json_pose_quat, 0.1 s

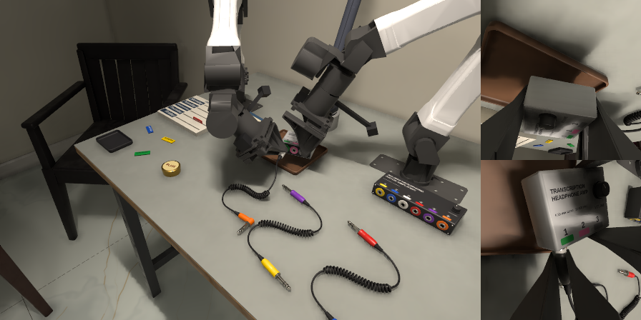R 251 53 57, -39 55 -74, -29 69 66, 12. L 190 88 50, 21 -40 -89, 92 39 4, 62. Camera 739 420 468, -56 -58 -59, -71 70 -2
{"right": {"position": [0.251, 0.053, 0.057], "rotation": [0.136, 0.209, -0.910, -0.331], "gripper": 0.012}, "left": {"position": [0.190, 0.088, 0.050], "rotation": [0.204, 0.542, 0.808, -0.109], "gripper": 0.062}}

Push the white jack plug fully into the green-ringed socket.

{"right": {"position": [0.250, 0.053, 0.056], "rotation": [0.135, 0.208, -0.911, -0.329], "gripper": 0.002}, "left": {"rotation": [0.202, 0.541, 0.809, -0.108], "gripper": 0.052}}
